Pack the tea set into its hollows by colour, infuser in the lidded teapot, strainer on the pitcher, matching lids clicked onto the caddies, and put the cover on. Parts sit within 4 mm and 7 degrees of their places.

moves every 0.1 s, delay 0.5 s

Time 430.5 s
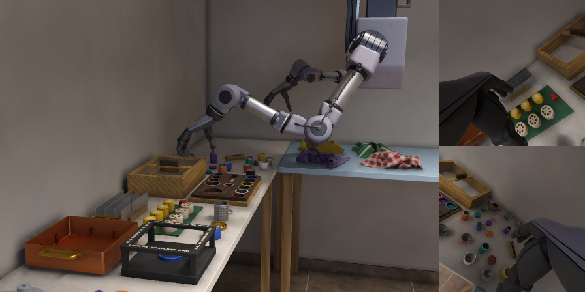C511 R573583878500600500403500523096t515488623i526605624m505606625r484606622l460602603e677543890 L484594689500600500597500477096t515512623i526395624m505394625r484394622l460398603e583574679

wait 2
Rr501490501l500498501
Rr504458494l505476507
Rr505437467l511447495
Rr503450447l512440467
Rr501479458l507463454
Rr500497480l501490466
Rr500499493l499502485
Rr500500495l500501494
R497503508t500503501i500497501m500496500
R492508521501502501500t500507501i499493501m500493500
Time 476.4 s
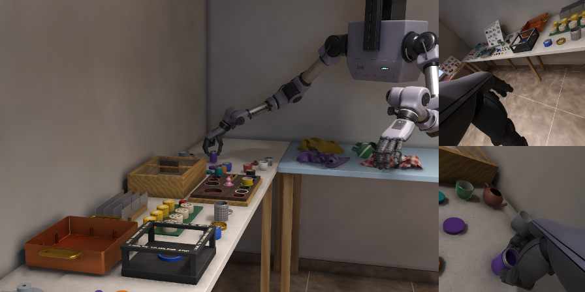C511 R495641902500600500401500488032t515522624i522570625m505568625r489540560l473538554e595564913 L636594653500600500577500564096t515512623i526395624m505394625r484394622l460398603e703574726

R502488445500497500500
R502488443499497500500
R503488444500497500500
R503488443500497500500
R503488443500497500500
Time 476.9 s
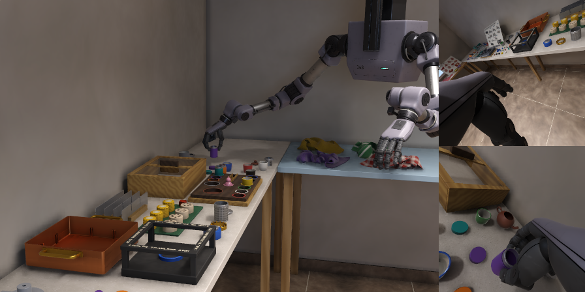C511 R496631877500600500401500485032t516522624i523570625m505568625r488542556l472539551e596570906 L636594653500600500577500564096t515512623i526395624m505394625r484394622l460398603e703574726

R502488445500497500500
R502488444500497499500
R502489443500497499500
R502489444500497500500
R503492445500497500500
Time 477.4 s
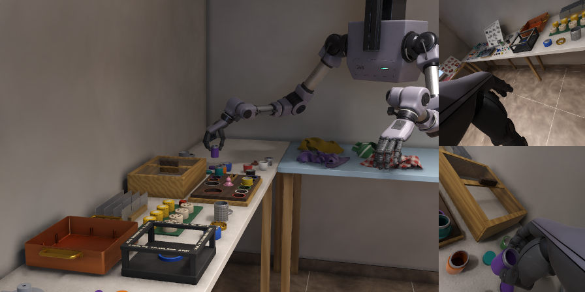C511 R497624847500600500402500479032t516522624i523570625m505568625r488542556l472539551e596579884 L636594653500600500577500564096t515512623i526395624m505394625r484394622l460398603e703574726

R503502448500497500500
R502516456
R502532473
R501541491499499501500
R500536501t500510498r500501500l500501499
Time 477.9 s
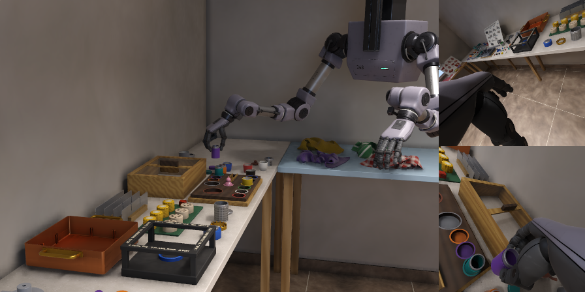C511 R498618815500600500404500474032t516522624i523570625m505568625r488542556l472539551e594580857 L636594653500600500577500564096t515512623i526395624m505394625r484394622l460398603e703574726

R500523502
R499511500500500500500
hold
R500500501
hold
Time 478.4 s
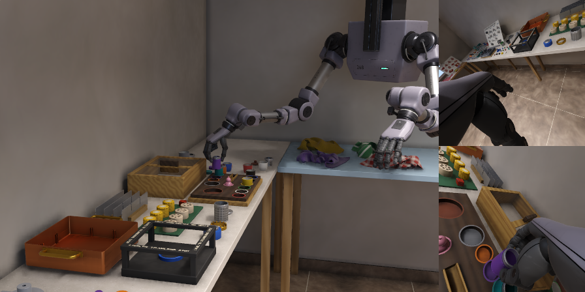C511 R499631803500600500404500471032t516522624i523570625m505568625r488542556l472539551e595579846 L636594653500600500577500564096t515512623i526395624m505394625r484394622l460398603e703574726

hold
R499500501
R499501502
R500503501
R501506500
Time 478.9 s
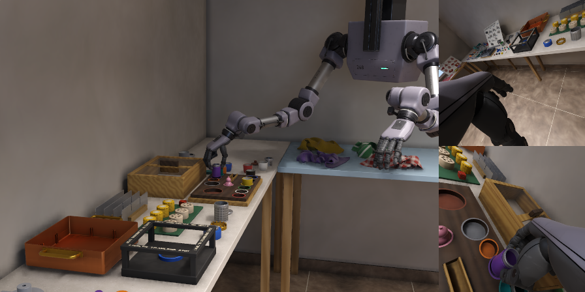C511 R499636803500600500404500471031t515522624i523570625m505568625r488543556l472540550e595578845 L636594653500600500577500564096t515512623i526395624m505394625r484394622l460398603e703574726

R500506500
R500506500
R500505500
R500506500
R500506500
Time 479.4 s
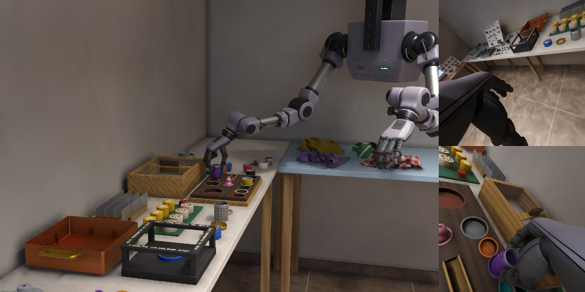C511 R499637804500600500404500471031t515522624i523570625m505568625r488543556l472540550e595578845 L636594653500600500577500564096t515512623i526395624m505394625r484394622l460398603e703574726

R500505500
hold
R500501500
hold
hold
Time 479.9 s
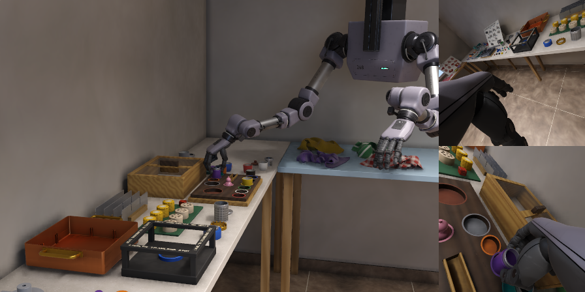C511 R499640804500600500404500471031t515522624i523570625m505568625r488543556l472540550e595578845 L636594653500600500577500564096t515512623i526395624m505394625r484394622l460398603e703574726

Rt501506499i500496499m500498499
R500500500t500501500i500499500m500499500
Rt500499500i500501500m500501500
Ri500501500
Ri500501500m500501500
R500499500t500499500i500501500m500502500
R500493500t500496500i500504500m500504500
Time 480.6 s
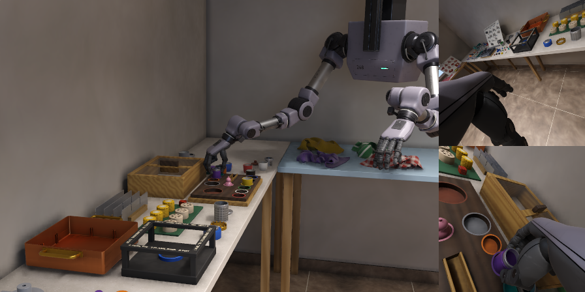C511 R499640803500600500404500471033t515521624i523570625m505568625r488543556l472540550e595578844 L636594653500600500577500564096t515512623i526395624m505394625r484394622l460398603e703574726

R500486501t500492500i501508500m500509500r500498504l500498504
R501473504t500491500i501510500m500511500r500497506l500499504
R502465509t500492500i501509500m500511500r500497507l500499504
R505473526r500499506l500499505
R509489543t501498500
R512500554l500499504
R513505555
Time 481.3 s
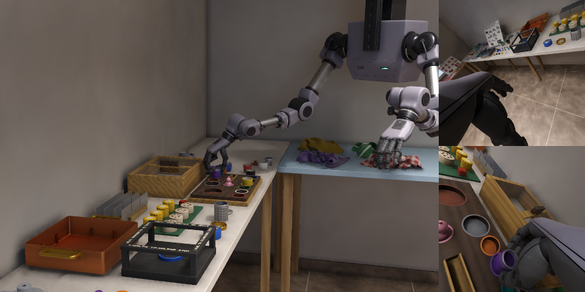C511 R499635804500600500404500472050t514513624i523579626m505578625r488541560l473539553e595579846 L636594653500600500577500564096t515512623i526395624m505394625r484394622l460398603e703574726

R512507553r500500501
R512509553
R511510554
R511512552
R510515548
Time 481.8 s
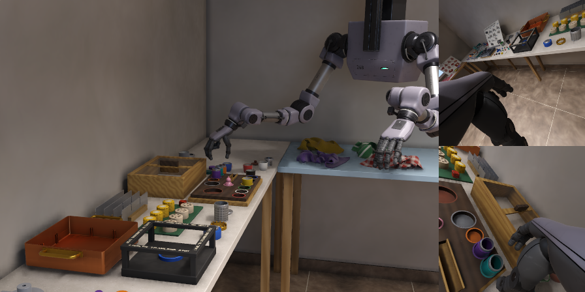C511 R504628825500600500404500471060t515509624i524584626m505584625r489540565l473537559e600584868 L636594653500600500577500564096t515512623i526395624m505394625r484394622l460398603e703574726

R509517541
R506517527
R503515514
R501509503
hold
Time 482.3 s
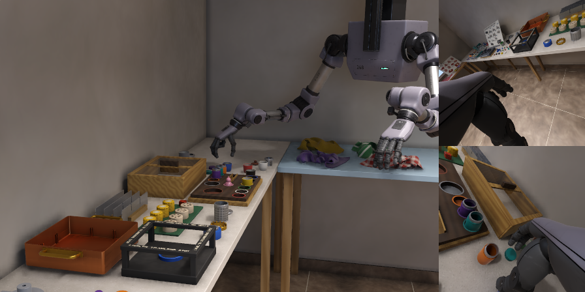C511 R510634852500600500404500471060t515509624i524584626m505584625r489540566l473537560e606580897 L636594653500600500577500564096t515512623i526395624m505394625r484394622l460398603e703574726

hold
hold
R500508499t500504500i500497500m500496500
R500516499t500507500i499493500m500493500
R501518499t500510500i499490500m500490500
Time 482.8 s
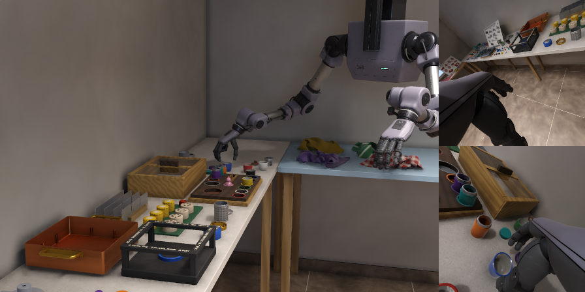C511 R511640860500600500404500471060t515509624i524584626m505584625r489540566l473537560e607579902 L636594653500600500577500564096t515512623i526395624m505394625r484394622l460398603e703574726

R500514500t500511500i499489500m500490500
R500508500t500510500i499489500m500489500
Rt500505500i499494500m500495500
Rt500502499i500499499m500499499
Rt501507498i500498498m500499498r500500497l500500498
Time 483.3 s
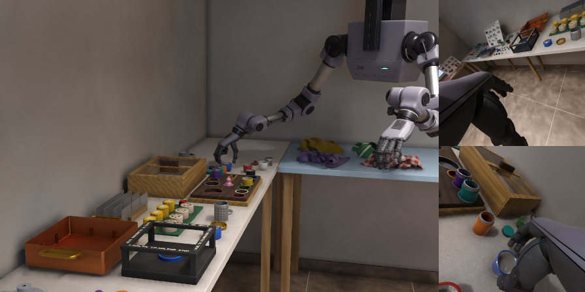C511 R512646859500600500404500471044t515517624i523575626m505576625r489540566l473537560e608580899 L636594653500600500577500564096t515512623i526395624m505394625r484394622l460398603e703574726

Rt501509498i500497499m500498498
Ri500495500m500496499r500500497l500500497
R500499500m500495499r500500497
R499493500r500500497l500500498
R500485499t500508499i500495499r500500497l500500498
R502473494
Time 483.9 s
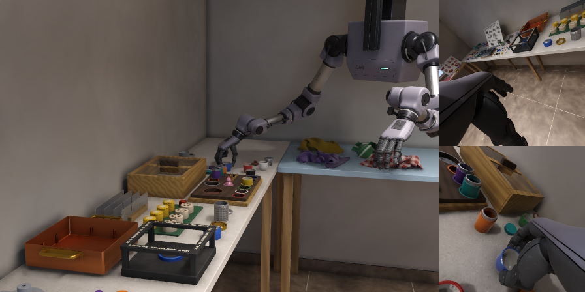C511 R512647859500600500404500471037t515520624i523572625m505573625r489540564l473537558e608581898 L636594653500600500577500564096t515512623i526395624m505394625r484394622l460398603e703574726

R507466485500499500500r500501497l500500498
R514470470500497500500
R520480457500496500500r500501498l500501498
R523488449500496500500
R524491447500496500500t501509499r500501499l500501498
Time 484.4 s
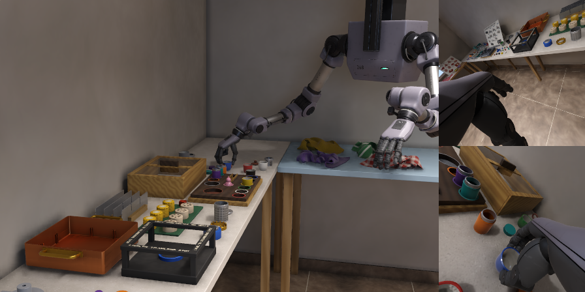C511 R512641859500600500404500471037t515520624i523571626m505572625r489540560l473537555e608580901 L636594653500600500577500564096t515512623i526395624m505394625r484394622l460398603e703574726

R524492448500495500500
R524494450500495499500
R524495449500495499500r500501499l500501499
R524496448500495500500
R524502450500496500500
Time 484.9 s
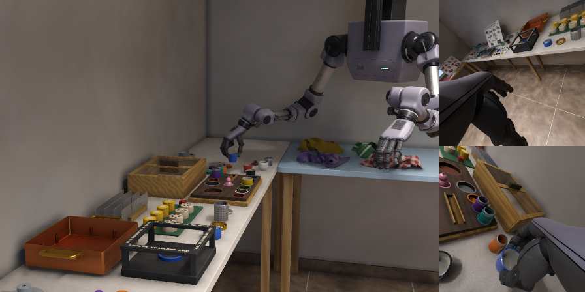C511 R521631840499600500406500466037t515520624i523571626m505572625r488541557l473538553e614586889 L636594653500600500577500564096t515512623i526395624m505394625r484394622l460398603e703574726

R521510456500496500500
R513518471499497500500
R506524488
R501524499
R500519501
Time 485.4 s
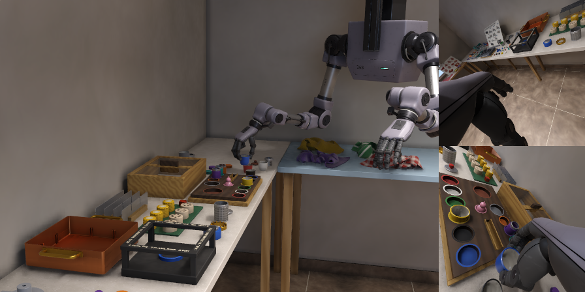C511 R534629811500600501409500458037t515520624i523571626m505572625r488543556l472540551e625592862 L636594653500600500577500564096t515512623i526395624m505394625r484394622l460398603e703574726

R499514501
R500511501
R500507501
R500505500
hold
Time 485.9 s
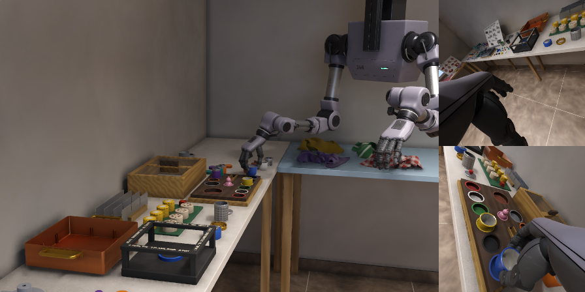C511 R538638803500600500410500456037t515520624i523571626m505572625r488543556l472540551e629592856 L636594653500600500577500564096t515512623i526395624m505394625r484394622l460398603e703574726

hold
hold
R500501500t501504500i500498500m500498500
Rt500499500i500499500m500499500
Ri500501500m500501500
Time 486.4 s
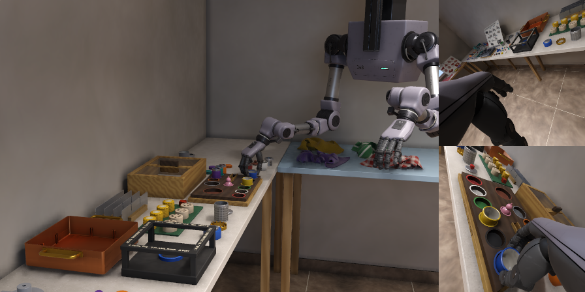C511 R538643803500600500410500456037t515520624i523571626m505572625r488543556l472540551e629592856 L636594653500600500577500564096t515512623i526395624m505394625r484394622l460398603e703574726

hold
Rt500499500i500502500m500502500
hold
R500494500t500495500i500505500m500505500
R500486501t500493500i501509500m500508500r500498505l500499504
R500476507500499500500t500492500i501510500m500509500r500497506l500498506
R499471517501498500500t500495500r500498507l500498507
R498477534500497500500t500498500r500499505
R498489548500495500500r500500504l500500503
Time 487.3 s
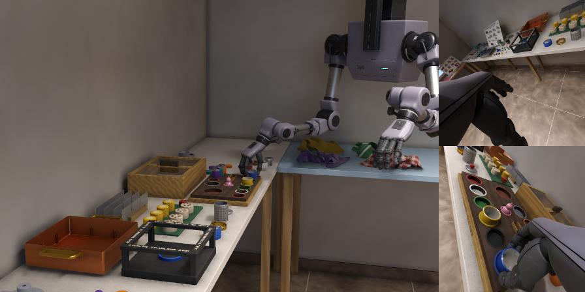C511 R538643803500600500410500456042t515517624i523573626m505574625r488543556l472540551e629592856 L636594653500600500577500564096t515512623i526395624m505394625r484394622l460398603e703574726

R498499556500494499500
R498503555500494499500
R497505554500495500500
R497507554500495500500
R498510550500495500500
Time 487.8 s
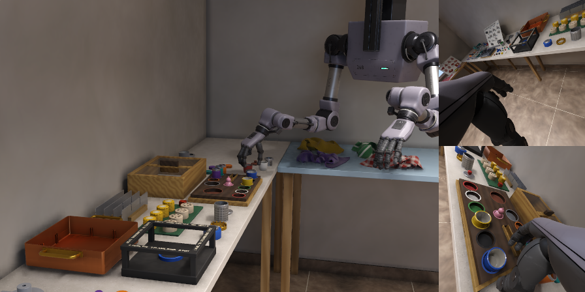C511 R537632816499600500412499452060t515509624i524584626m505584625r489540565l473537559e627592870 L636594652500600500577500564096t515512623i526395624m505394625r484394622l460398603e703574726

R498513544500495500500
R499515530
R499514515
R500508504
R500503501
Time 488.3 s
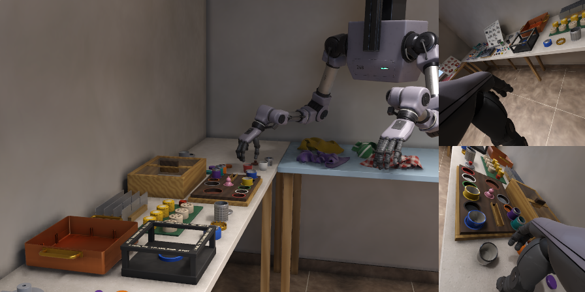C511 R536634841500600500417500444060t515509624i524584626m505584625r489540566l473538559e622581906 L636594653500600500577500564096t515512623i526395624m505394625r484394622l460398603e703574726

hold
hold
R500508499t500502500i500499500m500498500
R500516500500499500500t500505500i500496500m500495500
R500518500t500508500i499492500m500492500
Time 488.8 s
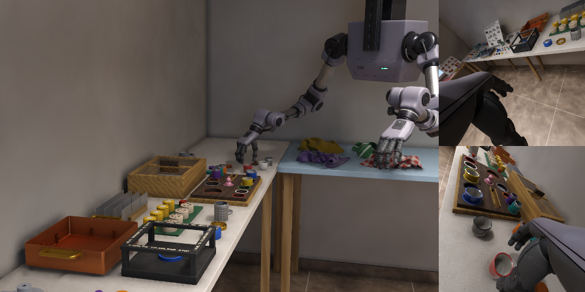C511 R536640852500600500419500441060t515509624i524584626m505584625r489540566l473538559e621577913 L636594652500600500577500564096t515512623i526395624m505394625r484394622l460398603e703574726

R500514500t500510500i499490500m500490500
R500508500t500511500i499489500m500489500
Rt500510500i499494500m500495500
R500500500t500499500i500498500m500499500
Rt501503499i500496499m500499499
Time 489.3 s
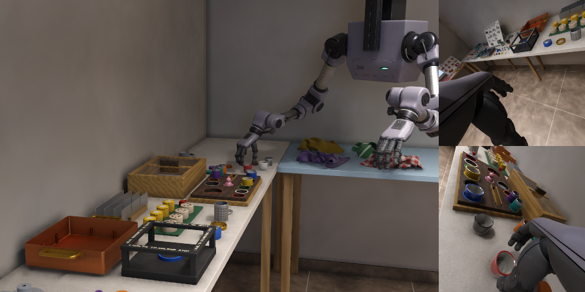C511 R536645852500600500420500440051t515514624i523580626m505579625r489540566l473538559e622579910 L636594653500600500577500564096t515512623i526395624m505394625r484394622l460398603e703574726

Rt501508498i500494498m500496498r500500497l500500497
hold
R500499500t501510498i500494499m500496499r500500497
R500495500r500500497l500500498
R499489498l500500498
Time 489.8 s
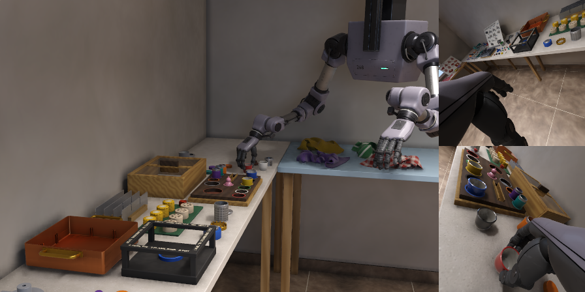C511 R536647852500600500420500440038t515519625i523572626m505572625r489540566l473538559e622580909 L636594653500600500577500564096t515512623i526395624m505394625r484394622l460398603e703574726

R498482489r500500497l500500498
R497477478500499500500r500501497l500501498
R496476469
R495478468500499500500r500501498l500501498
R497484476
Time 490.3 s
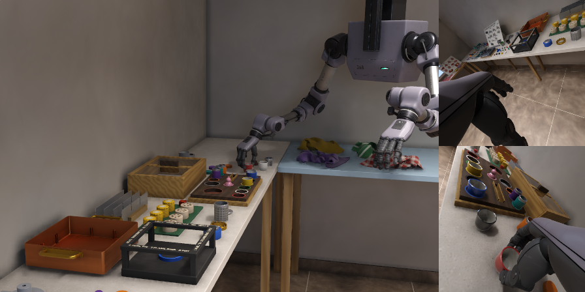C511 R536644851500600500420500440037t515520624i523572626m505571625r489540561l473538555e622579910 L636594653500600500577500564096t515512623i526395624m505394625r484394622l460398603e703574726

R498490486500499500500
R499496494r500501499l500501499
hold
R500500500
hold
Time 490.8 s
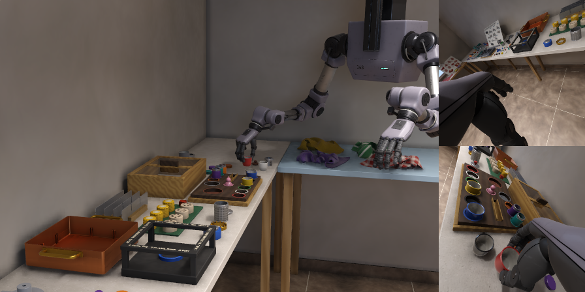C511 R534634839500600500420500439037t515520624i523572626m505571625r488541557l473539552e620583901 L636594652500600500577500564096t515512623i526395624m505394625r484394622l460398603e703574726

B501500501
B506497511
B515492528
B526486546
B533483557
B535483560
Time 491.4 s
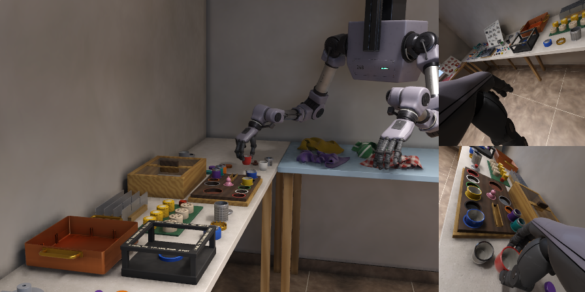C511 R534633837500600500421500439037t515520624i523572626m505571625r488542556l472540552e619584899 L637594652500600500577500564096t515512623i526395624m505394625r484394622l460398603e703574726

B532485554
B524488541
B512493522
hold
hold
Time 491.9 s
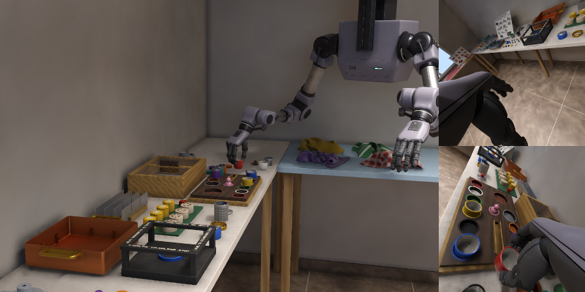C511 R519633806499600500433500426037t515520624i523572626m505571625r488542556l472540552e595584884 L653594643500600500564500577096t515512623i526395624m505394625r484394622l460398603e705574727

hold
hold
hold
hold
R500493500
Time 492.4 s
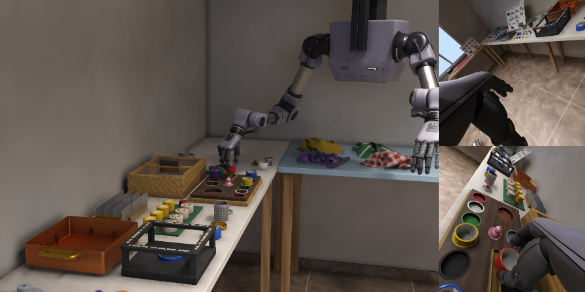C511 R515633796500600500437500422037t515520624i523572626m505571625r488542556l472540552e584584876 L658594641500600500560500580096t515512623i526395624m505394625r484394622l460398603e706574727

R500484500
R500470499t500509499r500501499l500501499
R500461495
R501470477500499500500
R504487458500498500500
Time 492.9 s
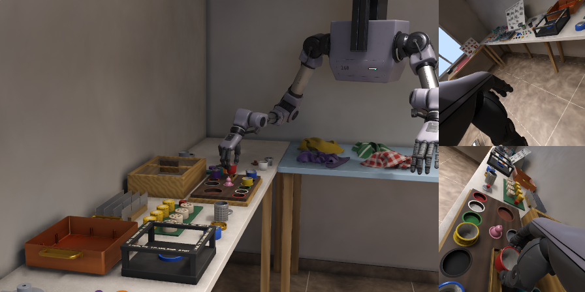C511 R515632796500600500437500422037t515520624i523572626m505571625r488542556l472540552e584584876 L658594640500600500560500580096t515512623i526395624m505394625r484394622l460398603e706574727

R507502444500498500500
R506509443500497500500
R505513444
R505514444500497500500
R506515445
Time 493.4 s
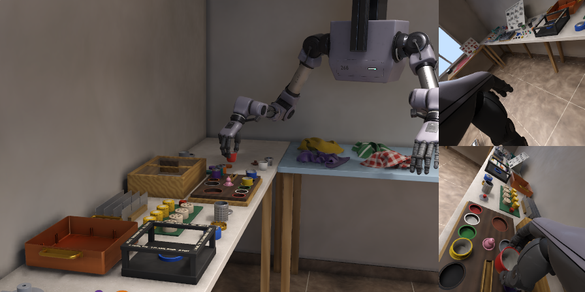C511 R516619784499600500439499421037t514519624i523572625m505571625r488543555l472541551e581585869 L658594640500600500560500580096t515512623i526395624m505394625r484394622l460398603e706574728

R506516446500498500500
R506518448500498501500
R505520452500498501500
R504522463
R502521477499499500500
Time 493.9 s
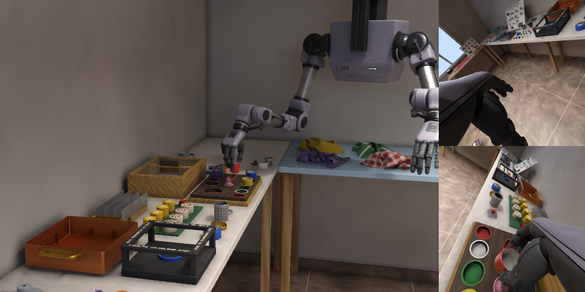C511 R519625758500600500442500419037t514519624i523572625m505571625r488543555l472541551e589589833 L658594640500600500560500580096t515512623i526395624m505394625r484394622l460398603e706574727

R500520490
R499518498
R499514500500500501500
R500511501
R500507501
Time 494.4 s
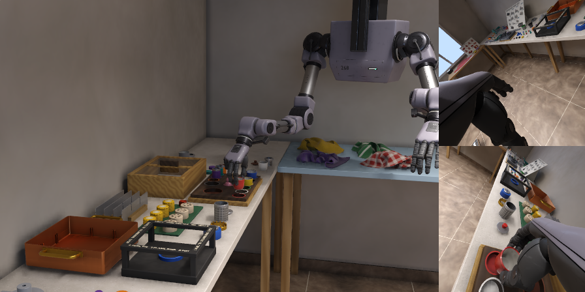C511 R521635736500600500445500417037t514520624i523572625m505571625r488543555l472541551e591584814 L658594640500600500560500580096t515512623i526395624m505394625r484394622l460398603e706574727

R500505501
R499502500t502510499m500497500
hold
hold
hold
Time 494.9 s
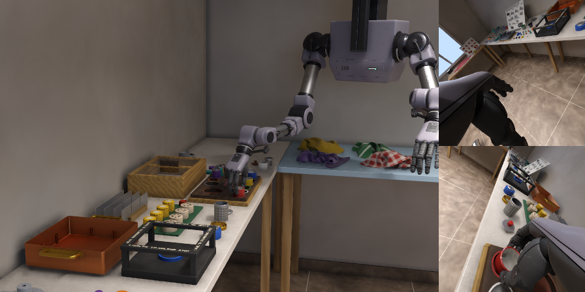C511 R521642735500600500445500417037t514519624i523572625m505571625r488543555l472541551e590583813 L658594640500600500560500580096t515512623i526395624m505394625r484394622l460398603e706574727

R500501500t501507499i500496499m500497499
Rt500502500i500499500m500499500
Rt500499500i500501500m500501500
hold
Rt500499500i500501500m500501500
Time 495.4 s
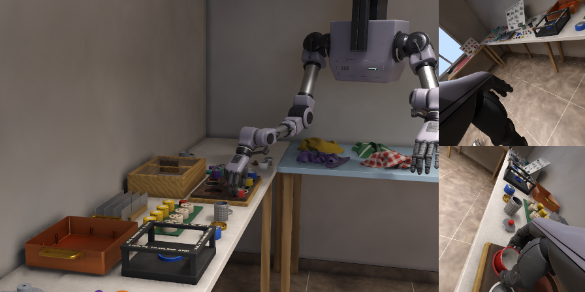C511 R521643735499600500445500417037t515520625i523572626m505571625r488543555l472541551e590583813 L658594640500600500560500580096t515512623i526395624m505394625r484394622l460398603e706574727

Rt500499500i500501500m500501500
R500494501t500497500i500503500m500503500
R500486502t500494500i501506500m500507500r500499503l500499502
R497475508500502500500t500492500i501509500m500510500r500497506l500499504
R492469517500503500500i501508500m500509500r500497506l500499504
R486472531500505500500r500498506l500499505
R481482543500507499500r500500505l500499504
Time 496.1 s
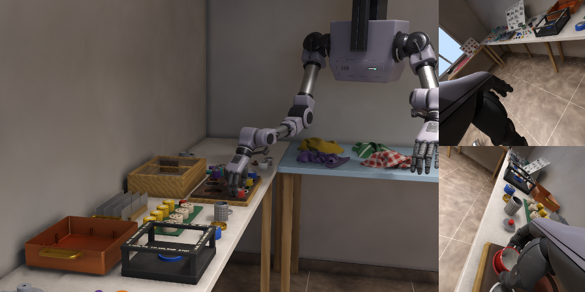C511 R521642735500600500445500417042t515517625i523575626m505573626r488543555l472541551e590583813 L658594640500600500560500580096t515512623i526395624m505394625r484394622l460398603e706574727

R479489550500509499500l500499504
R478492551500509500500l500499502
R478493552500509500500
R478494551500509500500
R478494551501509500500
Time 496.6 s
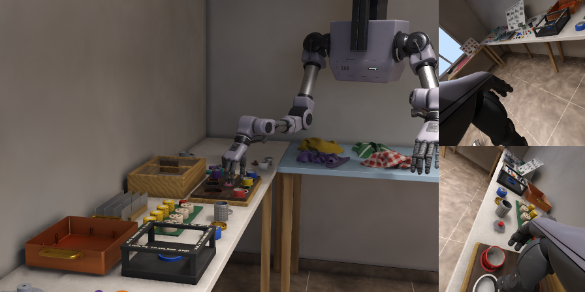C511 R517630745499600500440499420060t515509625i524584626m505584626r489540563l473539556e589586823 L658594640500600500560500580096t515512623i526395624m505394625r484394622l460398603e706574727

R478494551501509500500
R477494551500509500500
R477494551500509500500
R478494551500509500500
R478494551500509500500
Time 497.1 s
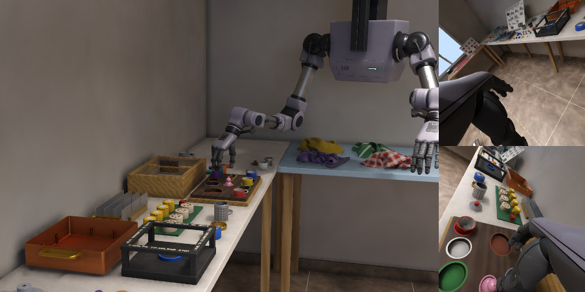C511 R506626771499600500428499431060t515509625i524584626m505584626r489540566l473538559e581588847 L658594640500600500560500580096t515512623i526395624m505394625r484394622l460398603e706574727

R478494551500508500500
R478494550500508500500
R478493551500509500500
R478494552500509500500
R478494551500509500500
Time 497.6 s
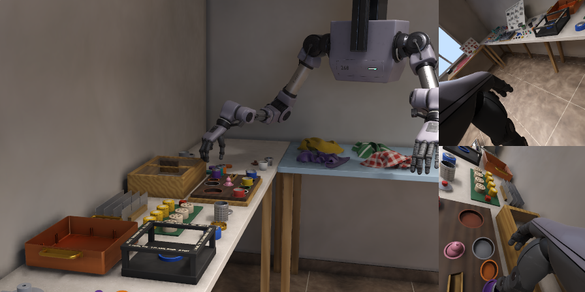C511 R494623798499600500418499443060t515509625i524584626m505584626r489540566l473538559e570578874 L658594640500600500560500580096t515512623i526395624m505394625r484394622l460398603e706574727

R478495552500509500500
R478496551500509500500
R479501550500509500500
R482514541500507500500
R487529529500505500500
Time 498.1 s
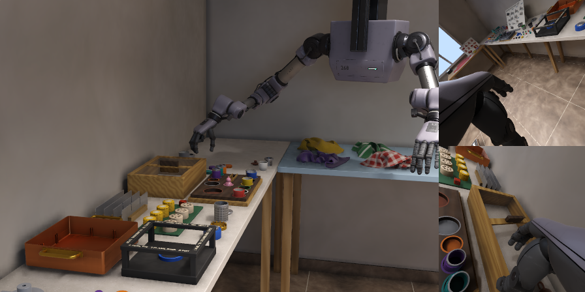C511 R483620825500600500410499457061t515509625i524584626m505584626r489540566l473538559e559555898 L658594640500600500560500580096t515512623i526395624m505394625r484394622l460398603e706574727

R495542514
R499545504
R501536498
R501523497
R500511499
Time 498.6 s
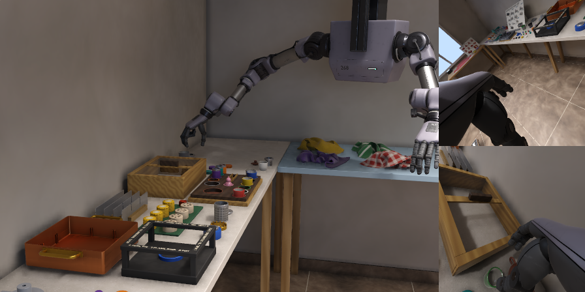C511 R472622849500600499405500470061t515509625i524584626m505584626r489540566l473538559e556543903 L658594641500600500560500580096t515512623i526395624m505394625r484394622l460398603e706574727

hold
hold
hold
R501509499t500502500i500497500m500496500
R501517499t500506500i499494500m500493500
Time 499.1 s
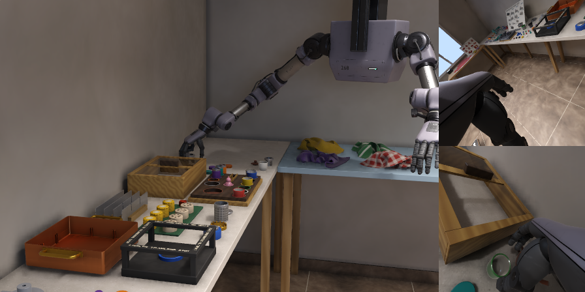C511 R471639851500600499404500472061t515509625i524584626m505584626r489540566l473538559e562561894 L658594640500600500560500580096t515512623i526395624m505394625r484394622l460398603e706574727

R501519499t500509500i499491500m500490500
R500514499t500511500i499490500m500489500
R499508500t500510500i499489500m500489500
Rt500510500i499494500m500494500
Rt501501499i500498499m500498499
